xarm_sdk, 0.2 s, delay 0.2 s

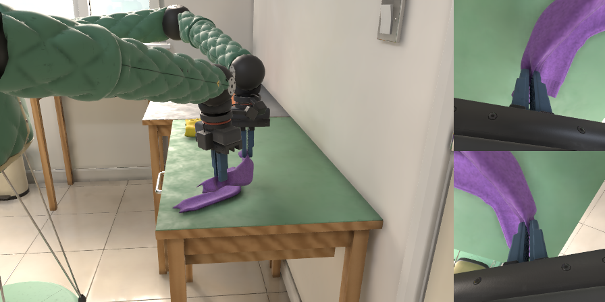R 718 -252 856, 6 4 -100, 56 -83 0, 4. L 796 -111 856, 1 -7 -100, -100 -1 -1, 4. Base. Camera 671 -1067 1220, 7 93 -35, 100 -8 0
right.set_servo_cartesian([718.3, -251.9, 856.5, 179.8, -4.2, 34.1])
right.set_gripper_position(31)
left.set_servo_cartesian([796.3, -111.4, 855.9, -179.6, -4.1, -89.6])
left.set_gripper_position(32)
base.move(0.0, 0.0, 0.0)

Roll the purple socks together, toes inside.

right.set_servo_cartesian([676.4, -243.9, 845.1, 180.0, -4.0, 34.1])
right.set_gripper_position(50)
left.set_servo_cartesian([754.1, -103.5, 845.2, -179.9, -4.1, -89.6])
left.set_gripper_position(48)
